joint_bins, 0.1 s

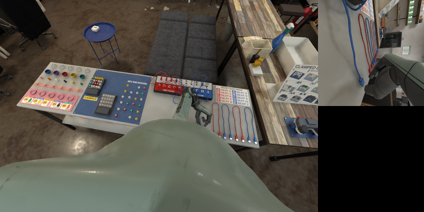R joints 7 23 55 -52 -105 58, 470 -221 41, -70 -14 -70, 15 -99 5, 12, tips 19 35 149, 21 78 150, 8 53 89, -13 48 80. Torso joints 690. Base. Camera 93 14 921, 45 11 -88, 23 -97 0

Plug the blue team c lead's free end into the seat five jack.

128 134 112 129 132 133 26 128 128 128 128 128 128 128 128 128 128 128 128 128 128 128 128
